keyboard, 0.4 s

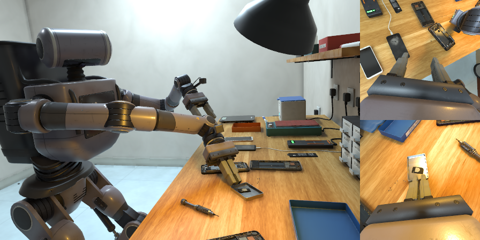R 130 320 701, 28 65 -70, -93 0 -37, 8. L 95 195 1050, 42 74 -52, -78 0 -63, 60. Camera 339, -2 18 98, 100 9 0

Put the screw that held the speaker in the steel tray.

R> x3
